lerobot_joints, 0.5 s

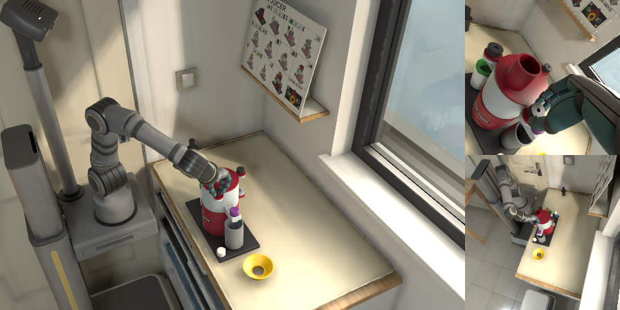R joints 70 5 11 99 38 75 -87, 338 -254 240, -1 7 -100, 94 34 2, 19, tips 12 24 104, 17 56 105, 3 55 105. Torso joints 496. Base. Camera -64 -1180 1177, 34 70 -62, 90 -44 0
{"j1.pos": 70.2, "j2.pos": 4.7, "j3.pos": 11.2, "j4.pos": 98.9, "j5.pos": 38.3, "j6.pos": 75.5, "j7.pos": -87.3, "grip.pos": 24, "thumb_x.pos": 11.6, "thumb_y.pos": 23.6, "thumb_z.pos": 104.4, "index_x.pos": 17.5, "index_y.pos": 56.1, "index_z.pos": 105.4, "middle_x.pos": 2.9, "middle_y.pos": 54.6, "middle_z.pos": 104.8, "t1.pos": 495.7, "forward.pos": 0.0, "left.pos": 0.0, "turn_left.pos": 0.0}

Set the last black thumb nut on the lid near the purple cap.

{"j1.pos": 69.6, "j2.pos": -3.0, "j3.pos": 10.8, "j4.pos": 107.7, "j5.pos": 38.8, "j6.pos": 63.6, "j7.pos": -74.4, "grip.pos": 5, "thumb_x.pos": 13.6, "thumb_y.pos": 36.6, "thumb_z.pos": 100.4, "index_x.pos": 17.5, "index_y.pos": 46.6, "index_z.pos": 102.9, "middle_x.pos": 3.1, "middle_y.pos": 52.0, "middle_z.pos": 104.0, "t1.pos": 495.7, "forward.pos": -0.1, "left.pos": 0.1, "turn_left.pos": 0.0}
